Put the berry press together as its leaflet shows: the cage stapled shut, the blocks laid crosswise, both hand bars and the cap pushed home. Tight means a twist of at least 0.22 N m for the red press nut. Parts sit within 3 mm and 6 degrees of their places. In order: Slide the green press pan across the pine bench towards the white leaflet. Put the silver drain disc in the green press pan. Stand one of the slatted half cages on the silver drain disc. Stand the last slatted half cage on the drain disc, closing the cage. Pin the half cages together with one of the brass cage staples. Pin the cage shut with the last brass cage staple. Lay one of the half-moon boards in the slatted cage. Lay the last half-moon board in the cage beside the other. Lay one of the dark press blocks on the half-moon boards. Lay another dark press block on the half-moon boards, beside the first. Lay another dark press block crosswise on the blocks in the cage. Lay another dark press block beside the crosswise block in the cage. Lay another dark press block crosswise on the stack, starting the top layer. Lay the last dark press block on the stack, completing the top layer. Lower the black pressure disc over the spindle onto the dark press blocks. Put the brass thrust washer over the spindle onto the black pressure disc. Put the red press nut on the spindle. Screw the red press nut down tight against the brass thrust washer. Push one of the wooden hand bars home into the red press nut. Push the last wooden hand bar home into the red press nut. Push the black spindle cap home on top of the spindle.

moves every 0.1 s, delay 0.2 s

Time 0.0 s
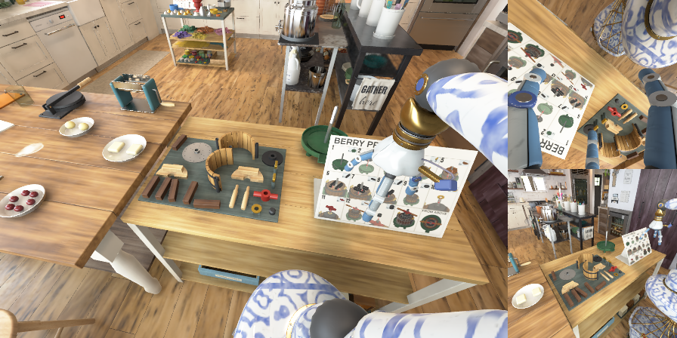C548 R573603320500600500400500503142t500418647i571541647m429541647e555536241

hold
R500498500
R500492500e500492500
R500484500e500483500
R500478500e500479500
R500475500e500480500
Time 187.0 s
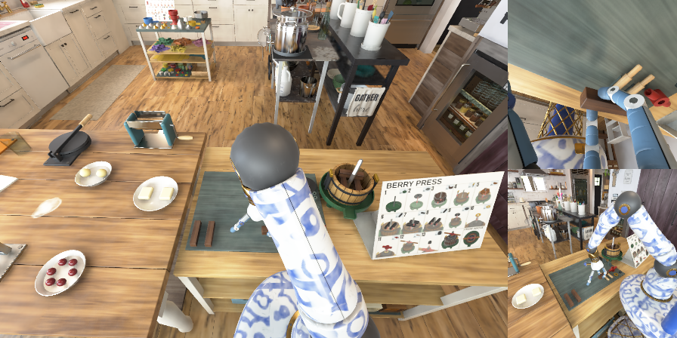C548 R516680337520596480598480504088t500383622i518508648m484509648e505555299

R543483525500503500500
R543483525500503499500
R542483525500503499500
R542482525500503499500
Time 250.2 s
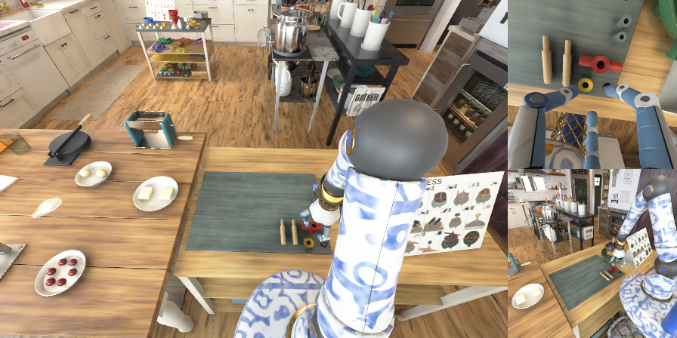C548 R556675332500600500591500458046t500469646i527515646m473515646e541543293

R499511499500501500500
R500506500
R500503500
hold
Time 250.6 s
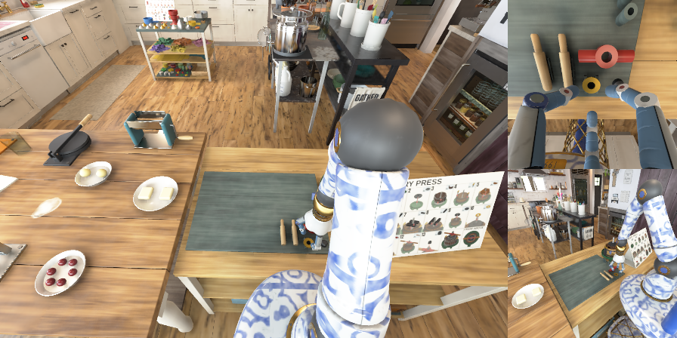C548 R553682329500600499585500447046t500469646i527515646m473515646e540546298

hold
hold
R500506500
R500513500
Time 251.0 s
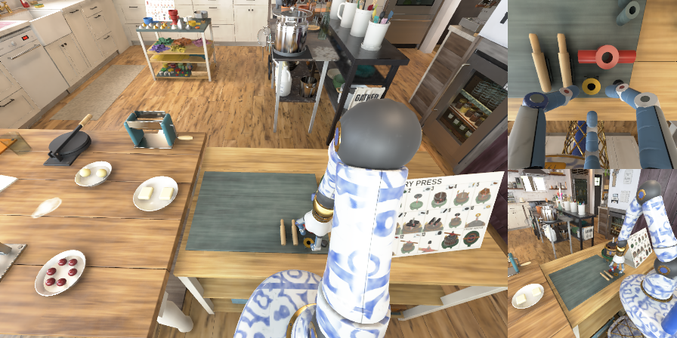C548 R553683329500600499585500447046t500469646i527515646m473515646e540546299

R499520500
R499524499501501501500
R499521500
R500514500
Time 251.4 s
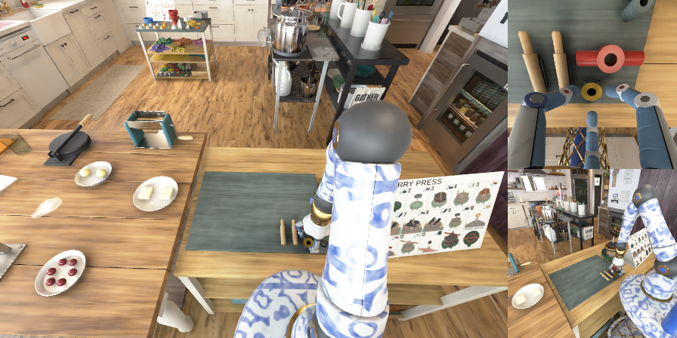C548 R553690329500600499585500447046t500469646i527515646m473515646e542549304

R499507499
hold
hold
Rt500502501i498500501m502500501
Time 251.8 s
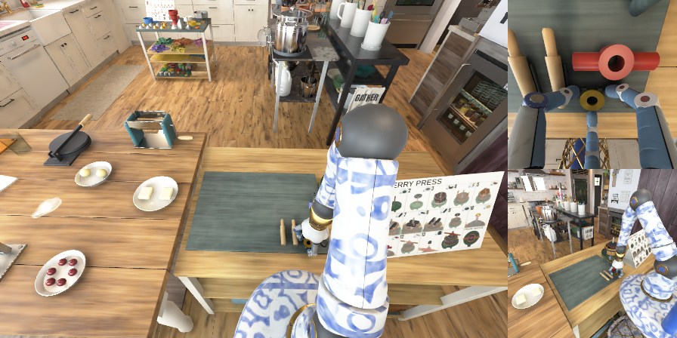C548 R553695329499600500584501446046t500469646i527515646m473515646e545554309

Rt500504500i496498500m504498500
Rt500505500
Rt500505500i495498500m504498500
Rt500505500i496498500m504498500
Rt500505500i496498500
Rt500499500i496498500m504498500
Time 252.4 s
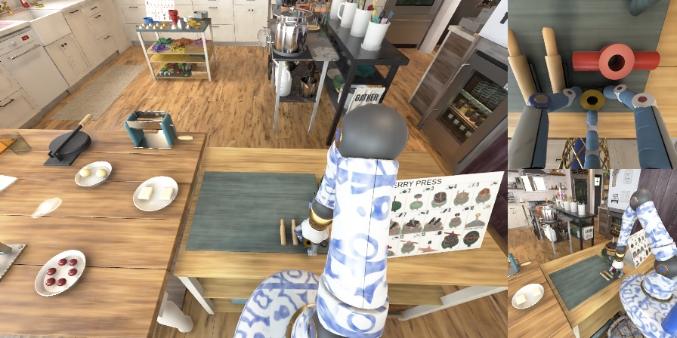C548 R553695329499600500584501446038t500474647i524514646m476514646e545554309

Ri500499500m504498500
Rt500506498i494496498m505497498
R500501500t500513496i488493495m510494496
R500500500t500516494i483490492m514491493
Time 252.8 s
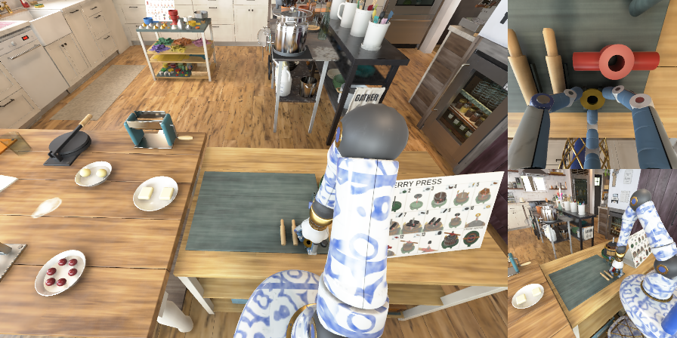C548 R553695329499600500584501446034t500474647i522513647m479512647e545554309

R501492500m514492493
R502483501
R508474509500502500500
R516469519500504500500i484489492m514496494
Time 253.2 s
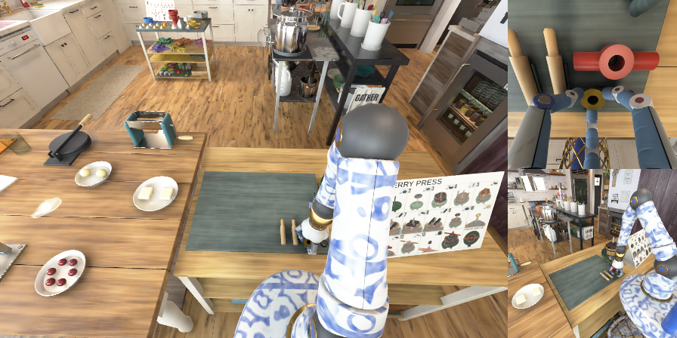C548 R553694329499600500584501446030t500478646i521513646m480510646e545553308

R522468526499505500500
R526469529499506500500t500510496i487489494m512498496e502494492
R527469531500506499500t500511495i485488492m513497495e505497495
R528469532500506499500t500510496i486489493m511497496
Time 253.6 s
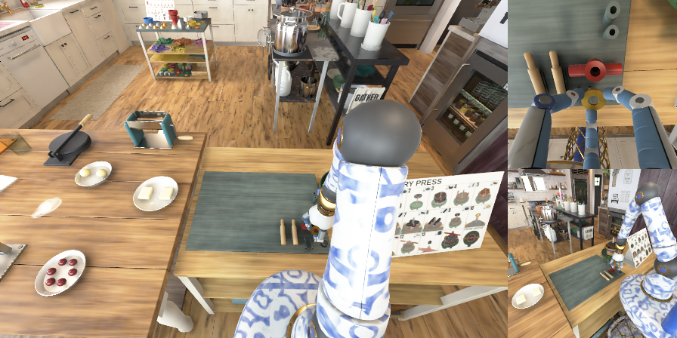C548 R559681336499600500582501442029t500479646i521513647m481510645e542547301

R527470531500506500500t500511495i484489492m512495495
R527470531500506500500t500512495i483489491m513495494
R527469531500506500500
R527470531500507500500
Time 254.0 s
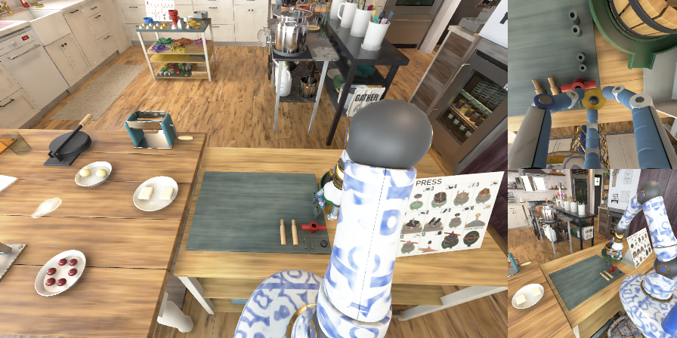C548 R571668350499600500576501435030t500479646i522512647m481511645e544547300

R527470531500507500500
R527470531500506500500
R527470531501506499500
R527470531501506499500
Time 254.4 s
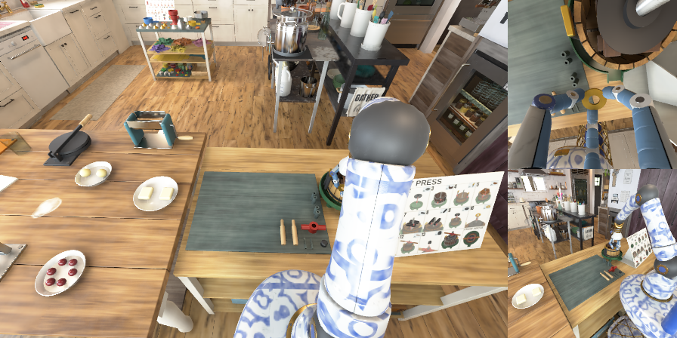C548 R583654363499600499569500427030t500479646i523512647m481511645e547550304

R527470530500506500500
R526473529500506500500
R521483525501505500500i482489491m513496495
R515494518501504500500
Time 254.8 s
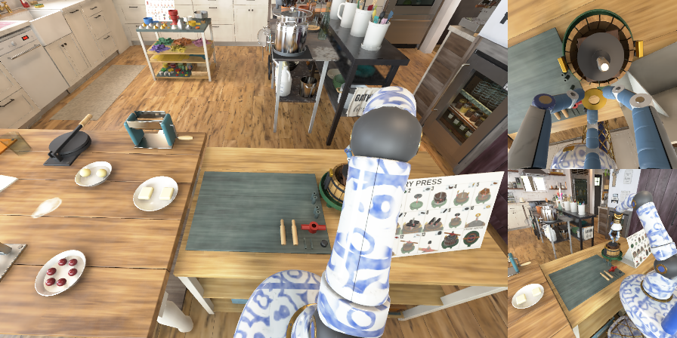C548 R596640377499600499562500421030t500479646i523512647m481511645e553557311

R509504510
R503509504t501509496i484490492m510497496
R500507501t501508497i486491493m509498497
R500504500t501507497m508499497
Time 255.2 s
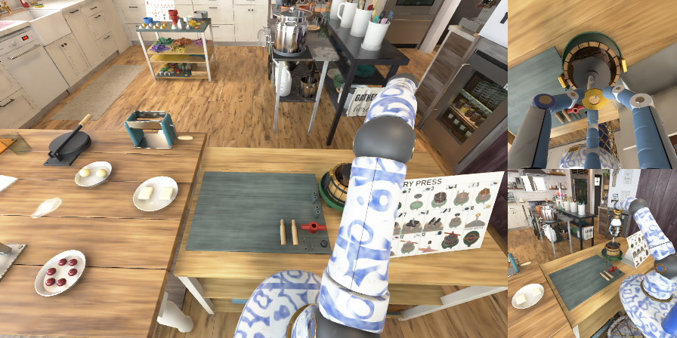C548 R603636385499600499557500418030t500479646i523512647m482511645e559565317

R500502500t501507497i485491492
Rt501507497i484490492
hold
hold
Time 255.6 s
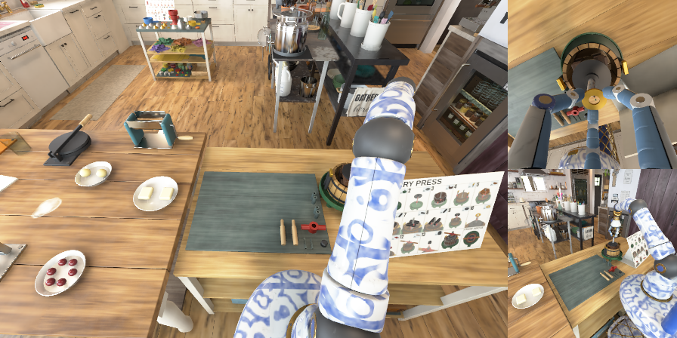C548 R603639385499600500557500418030t500479646i523512646m481512646e559566318

Rt501507497i485491493m508498497
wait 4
R498507500501500498500
R496514500502500497500
R496513500502500498500t501508497i483491492m508497497
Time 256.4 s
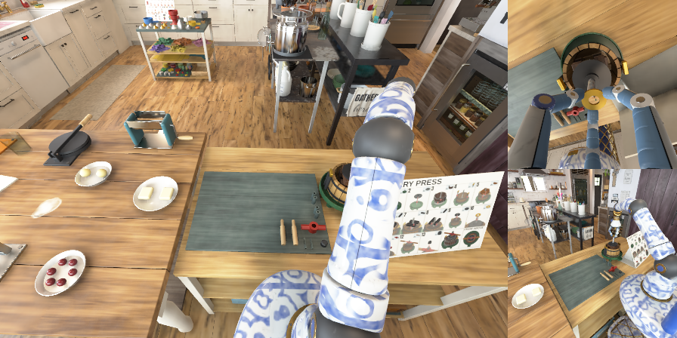C548 R603639385500600500557500418030t500478646i522512646m481512646e559565318

R499510500t501509496i481490491m510496496
R500506499t501508497i483491492m508497497
Rt501507497i485491493m508499497
Rt501509497i484490492m510498497
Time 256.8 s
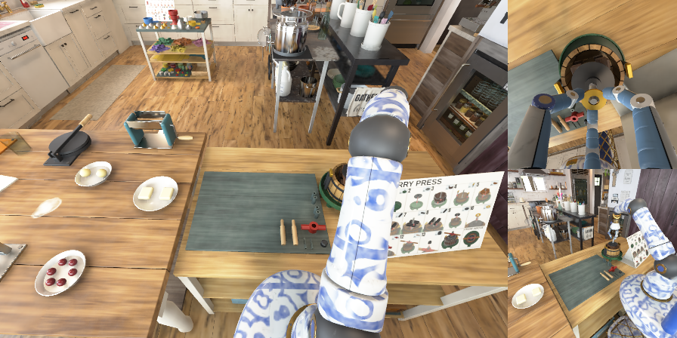C548 R602645385502600502557501418030t500478646i522513646m481511646e556564317

Rt501510496i482489491m512497496
R500500500t501512496i480488490m513496495
R500505500t501512495i481489490
R500512499t501507497i487492494m508500497
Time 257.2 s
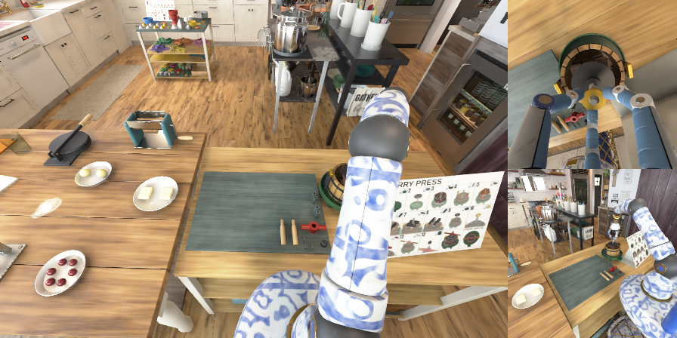C548 R602645385502600502557501418030t500478646i522513646m481511646e556564317

R500520499t501507497
R500525500t501509496i484491492m509499496
R500522500t501510496i480489490m511497496
R500514499t501511495m513496495
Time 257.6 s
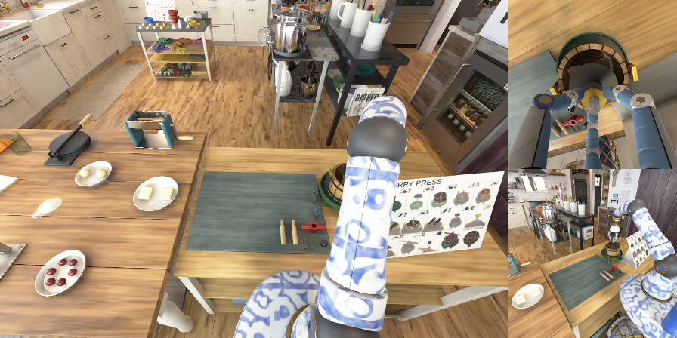C548 R602651385502600502557501418030t500478646i523512646m481512646e556566319

R500507499t501509496i484490492m510497496
Rt501507497i486492494m507499498
Rt501508497i485491493m509498497
Rt501510496i482490491m511497496
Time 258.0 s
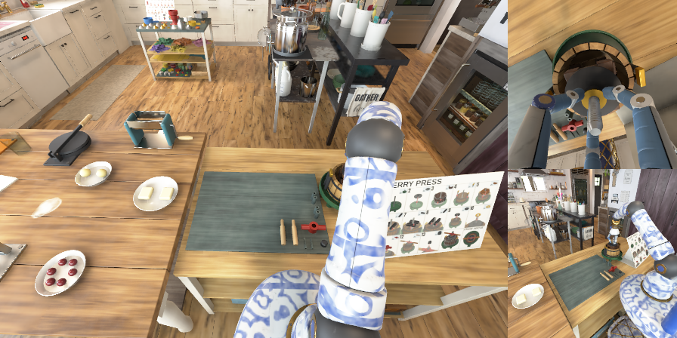C548 R602657385502600503557501418030t500478646i522513646m481512645e557568320

Rt501508497i485491493m509497497
Rt500503499i495497498m503499499
Rt500499500i501500500m499500500
Rt500499500i501501500m499501500
Rt500498500i501501500m498501500
Rt500498500i501501500m498502500
Rt500493500i505503500m495503500
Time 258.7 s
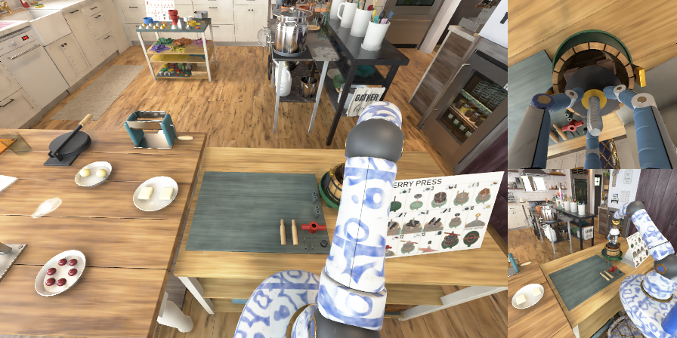C548 R602657385502600502557501418033t500477646i524514646m480512646e557568320

Rt500488500i509505500m490506501
Rt500489500m490505501
Ri504502500
hold
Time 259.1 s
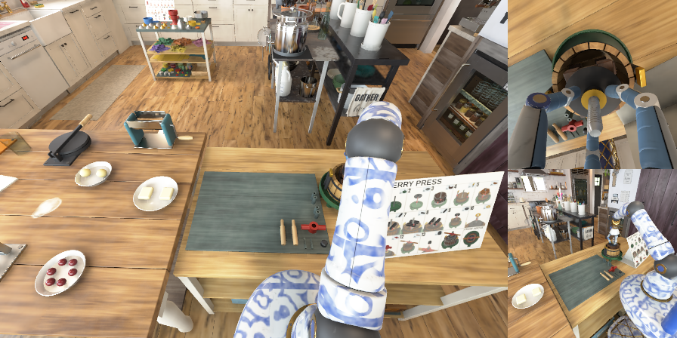C548 R602657385502600502557501418046t500469647i528516646m475515646e557568320

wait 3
R500499500
hold
R500498500
R500494500
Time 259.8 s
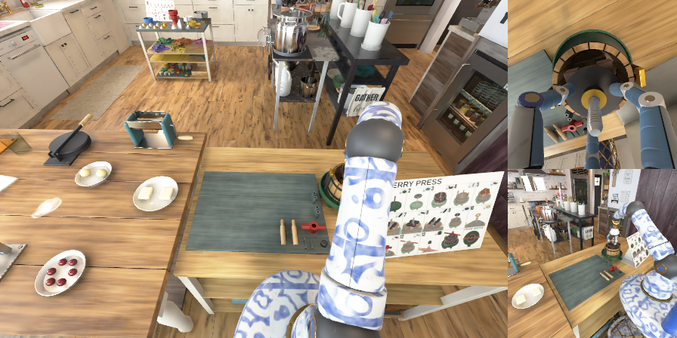C548 R602657385502600502557501418058t500463646i533519646m468519647e557568320

R500487500
R500473499
R499462497500498500500
R490468485499488500500
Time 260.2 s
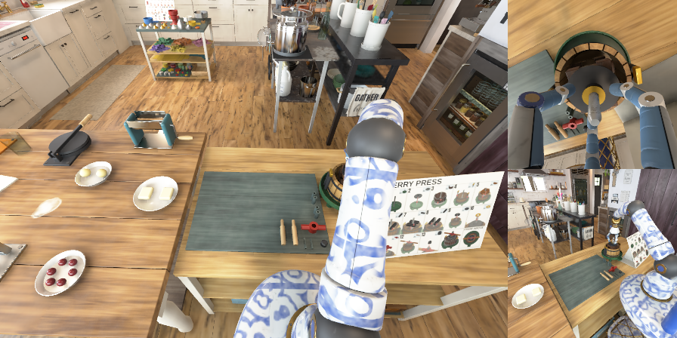C548 R602652385502600502557501418058t500463646i533519646m468519647e557567319

R481482471499478500500
R476497463499472500500
R475508460498469500500
R474513462498467500500
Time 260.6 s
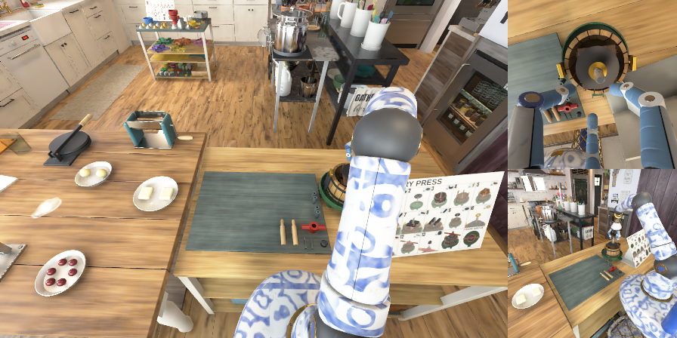C548 R596641377502600503574500433058t500463646i533519646m468519647e553557311

R474514465499467500500
R476513468499467500500
R478513471498468500500
R479514475498468500500
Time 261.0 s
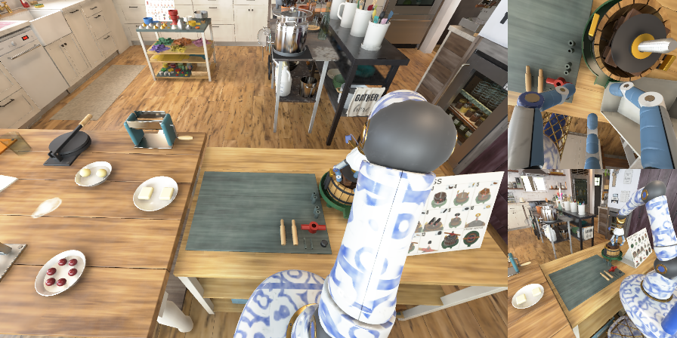C548 R585647361502600503597499477058t500463646i533519646m468519647e549546298

R479513478499468500500
R481513480499468500500
R482513483499468500500
R483513487498468500500
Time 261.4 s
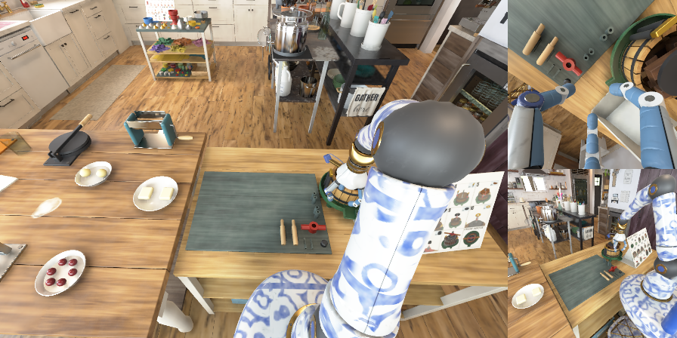C548 R575653350501600502596498526058t500463646i533519646m468519647e548542290

R484513489499468500500
R485513492499468500500
R486513495499468500500
R487513499499468501500
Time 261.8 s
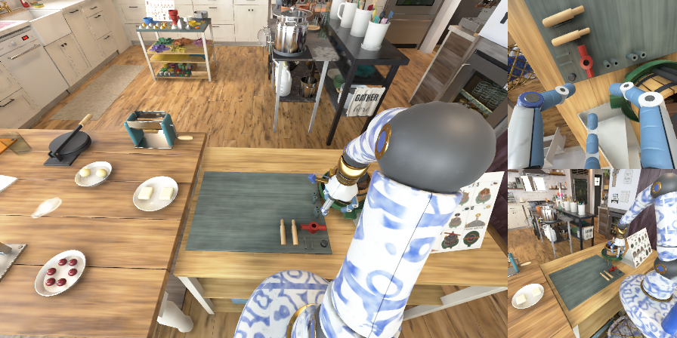C548 R568659344501600501572499570058t500463646i533519646m468519647e548540287

R488513501500468501500
R490516503500468500500
R491521506500470500500
R494527505500479500500
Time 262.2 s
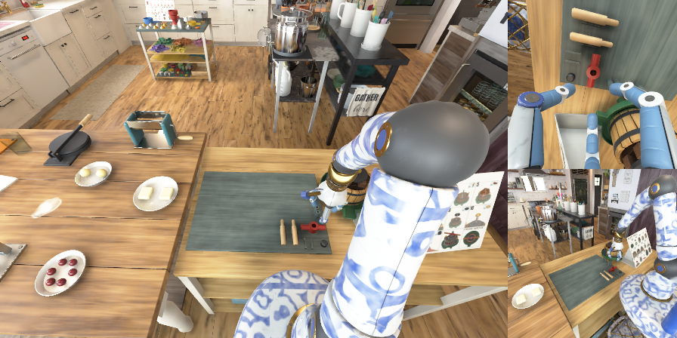C548 R562665344500600500530500595058t500463646i533519646m468519647e549542290

R497529502500490501500
R499524500
R500516500
R500509500
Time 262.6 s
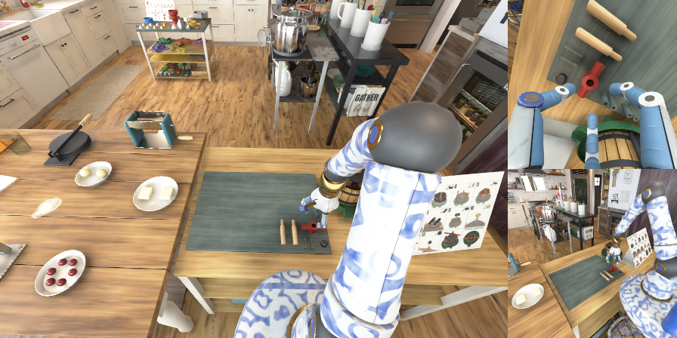C548 R560677345499600500503501600058t500463646i533519646m468519647e552547298

R500504500
hold
hold
R500500500
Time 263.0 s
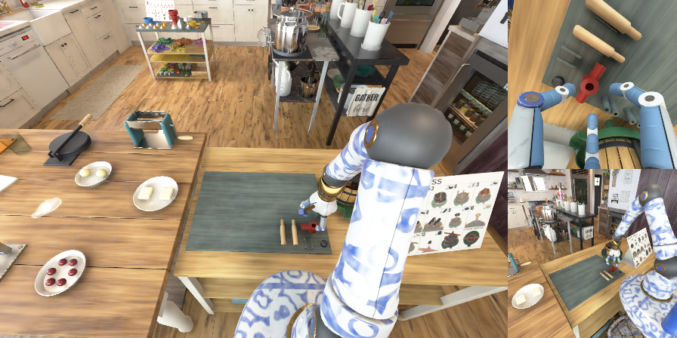C548 R560680345499600500504500600058t500463646i533519646m468519647e553549302

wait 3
R500506500500500499500
R500513501
R500520502500501499500
R500524501
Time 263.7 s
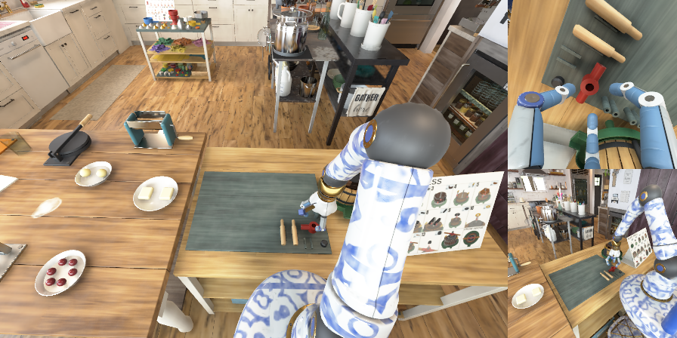C548 R560682345500600500504500600058t500463646i533519646m468519647e553550303

R500521501500501500500
R500514500
R500507499
hold
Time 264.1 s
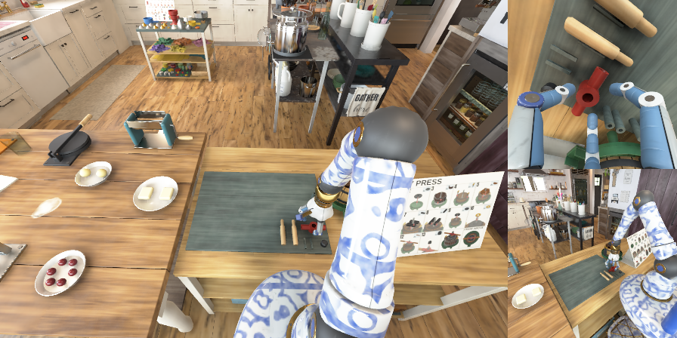C548 R560691346500600499505501600058t500463646i533519646m468519647e553556310

hold
R500499500
Rt500502500i498499500m502498500
Rt500505500i496498500m504497500
Ri496498500
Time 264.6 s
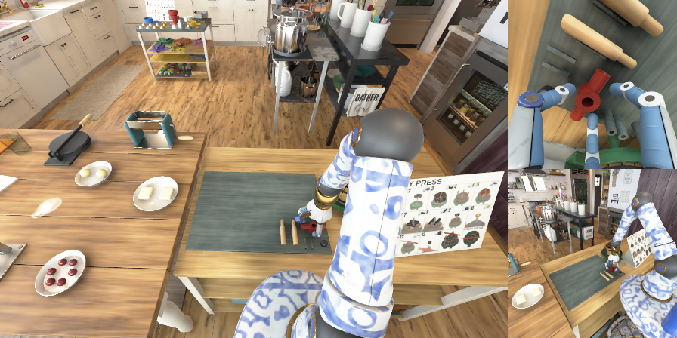C548 R560693346500600500505500600058t500463646i533519646m468519647e553557311

Rt500505500i496498500m504498500
Rt500500501i496498500m504498500
Rt500499500i496498500m504498500
Ri496498500m504498500
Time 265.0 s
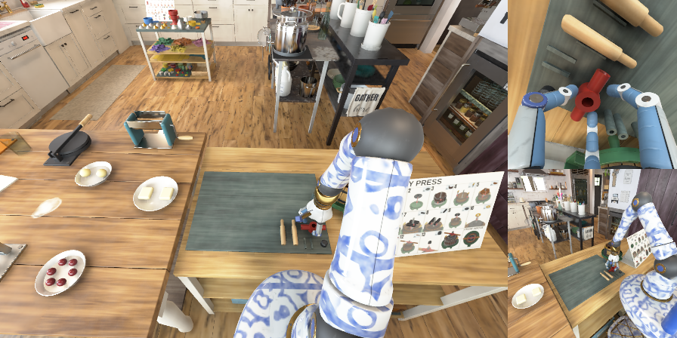C548 R560693346500600500505500600048t500468647i528516646m473516647e553557311

Ri496498500m504498500
Ri496498500m504498500
Ri496498500m504498500
Ri496497500m504497500
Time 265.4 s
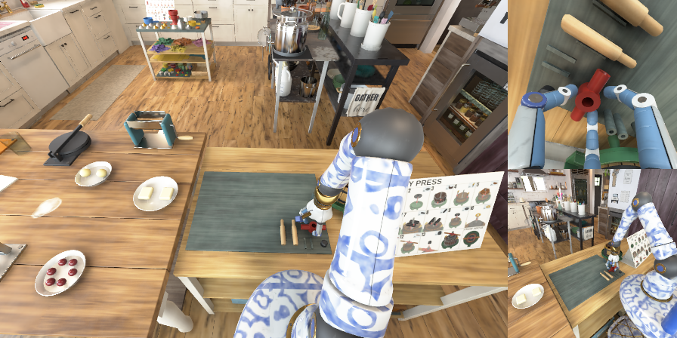C548 R560693346500600500505500600042t500466647i523514646m477513647e553557311

Ri496497500m504497500
Ri496497500m504497500
Ri496498500m505498500
Ri496498500m505497500
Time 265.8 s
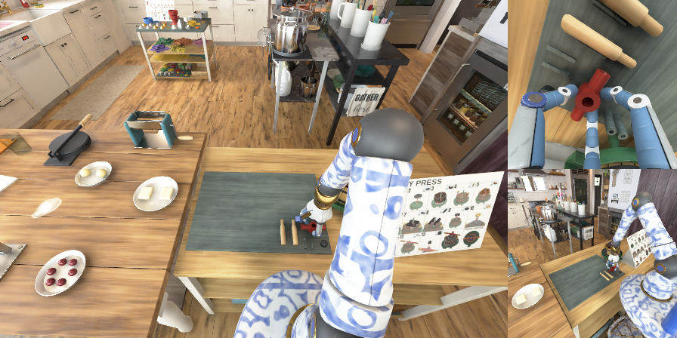C548 R560693346500600500505500600035t500466647i519511647m482510647e553557311

Rt500501500i498499499m502499499
Rt500513496i485491492m515491491
Rt500524491i474485482m526484481
R500498500i476485483
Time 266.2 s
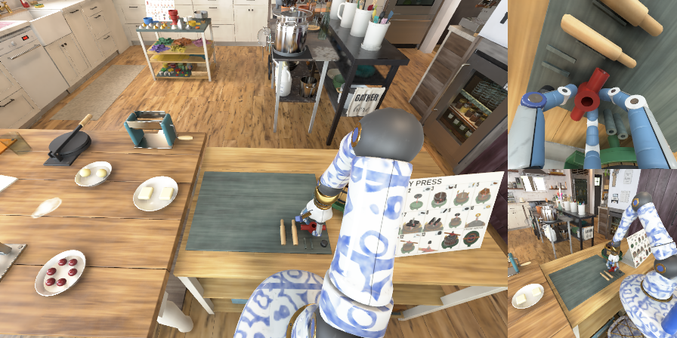C548 R560693346500600500505500600031t500466647i516510647m484509647e553557311

R500490500t500524490i480485485m521485484
R500479500t500526489i485484487m516484487
R500465500i485483487m516483487
R500453501t500527488i483482485m517482485
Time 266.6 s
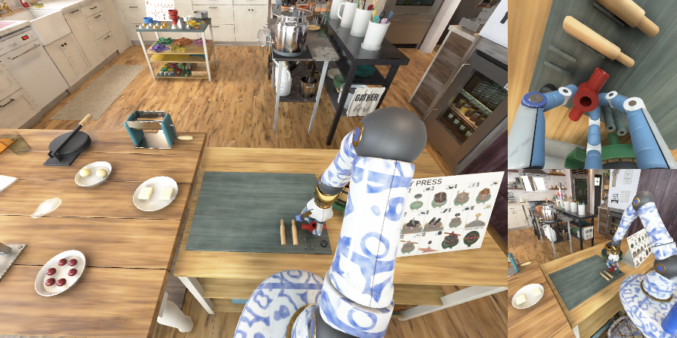C548 R560690346500600500505500600023t500467647i509510644m492509644e553556310

R502447503499499500500t500530486i481479482m520480482
R507448507499497500500t500533484i478478479m522478479
R518456518500493500500t500534483i478477479
R528465529500490500500
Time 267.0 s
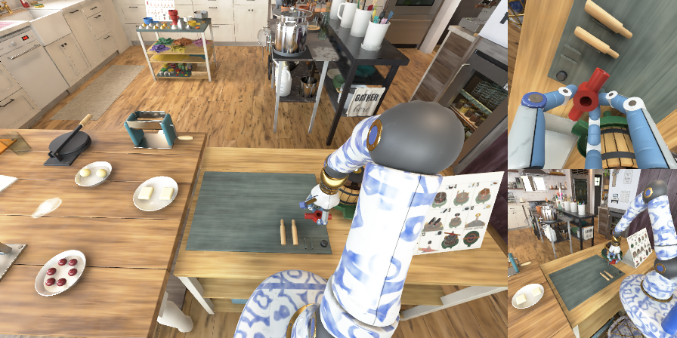C548 R561669347500600500504500600023t500467646i509510644m492509644e551546297

R532470533499488500500t500532484i479477479m521479480
R533470533499488500500
R533470533500488500500
R533470533501488500500i480476479m520479481
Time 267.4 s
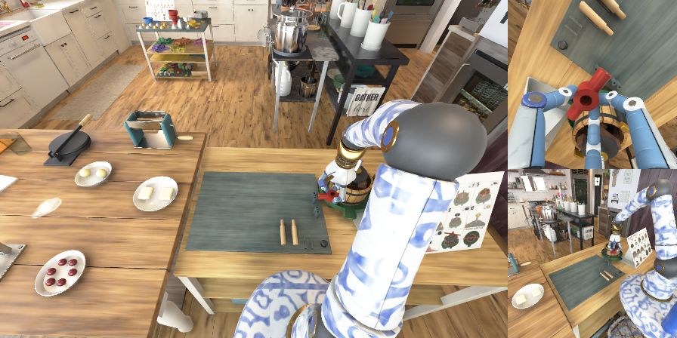C548 R572654359500600499488501599022t500468646i509509644m492508643e554545294

R533471533501488500500
R533471532500488499500i480476480m519479482
R532470532500488499500
R531472532501488500500i481475480m518479482
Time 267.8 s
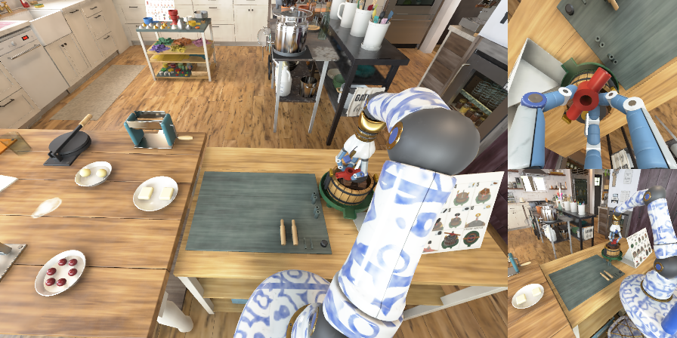C548 R587641373500600499470501595021t500467646i509509644m492508643e561550300

R526482527501490500500
R520493519501493499500i482475481m517479483
R510502510
R503508503
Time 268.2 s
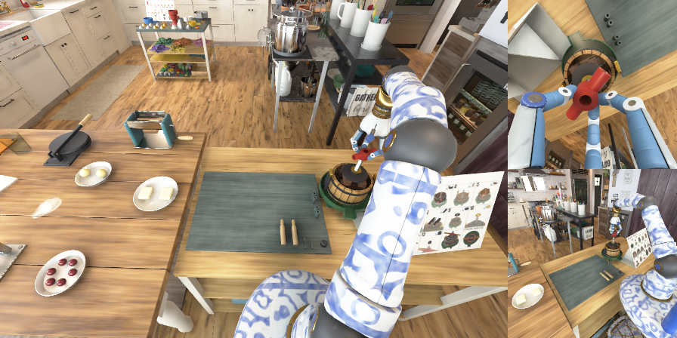C548 R600631386499600499455501589021t500467646i509509644m492507643e568562310

R500507501t500533483i483475481m516479484
R500503500500500500500
R500501500
Ri484474481m515480485
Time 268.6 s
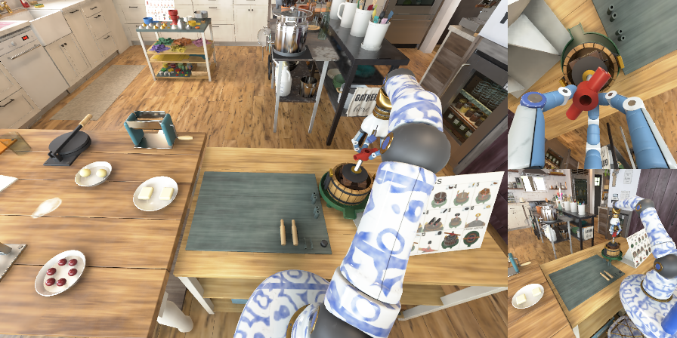C548 R602634387500600499453501589021t500467646i509509644m492507643e570565313

hold
hold
Rt500534483i485473482m514480486
hold
Ri486473482m513480487
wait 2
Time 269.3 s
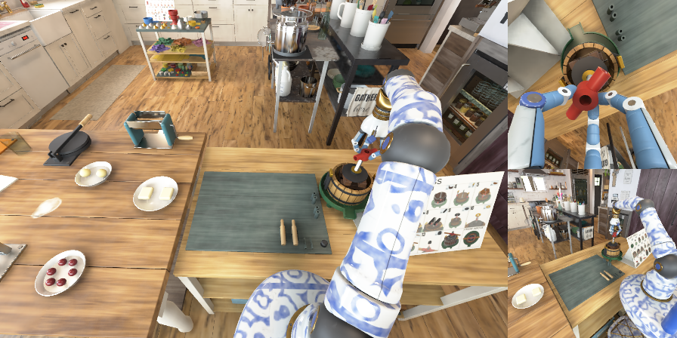C548 R602634387500600499453501588021t500466646i509508644m492507644e570566313

R499506502500495500500m512479487
R499512503500491500500
R500513502500494500500
R500510500
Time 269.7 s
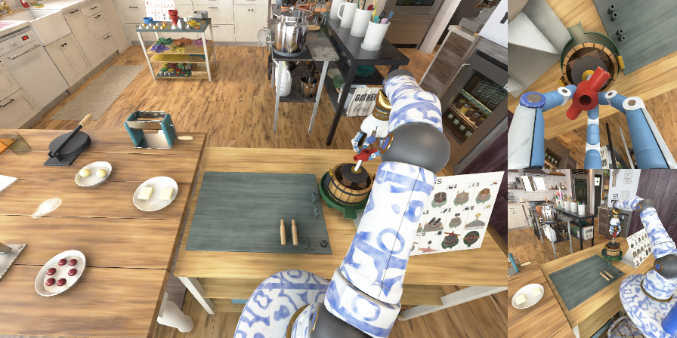C548 R602636388500600499451501587021t500466646i510508644m492506644e570566314

Ri486474483m511479487
hold
R500499500
hold
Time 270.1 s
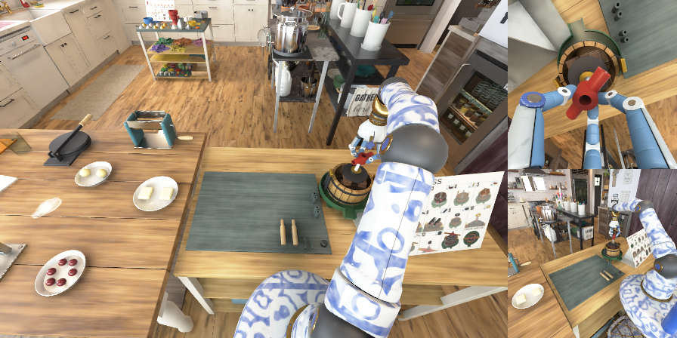C548 R601640388500600499446500584022t500466646i510508644m492506644e571567314

R500500499
R500503499
R500508499
R500514499t500535482m510478487
R501517499
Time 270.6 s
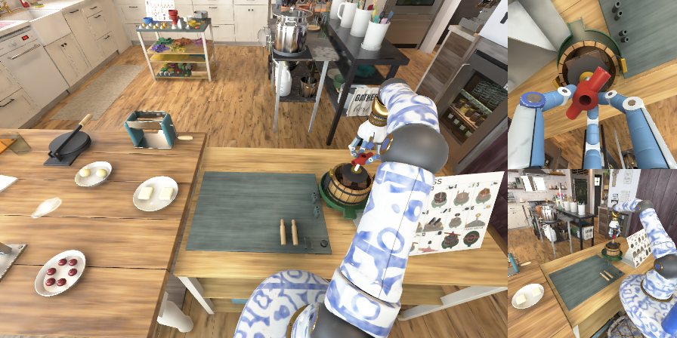C548 R601641388500600500446500584022t500466646i510508644m491506644e571567314

R501514499
R501509499
hold
hold
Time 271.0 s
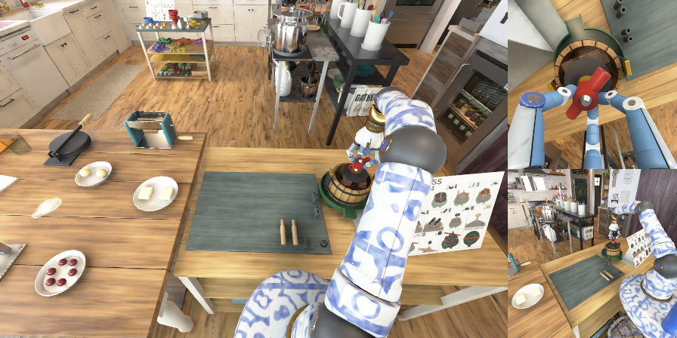C548 R601648388500600499446500584022t500466646i510508644m491506644e572568315

R501501499500505500500
R502501499500513500500
R503500499500522500500
R504500499500531500500
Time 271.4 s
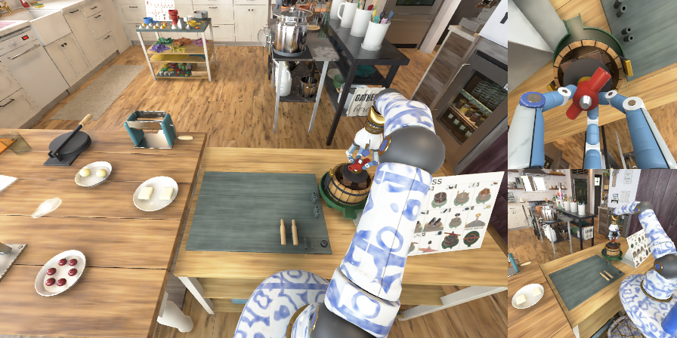C548 R601649389500600499449501586022t500467645i510508644m491506644e572569315

R505500499500537500500
R505500498500540500500
R505500498500538500500
R505500498500534500500
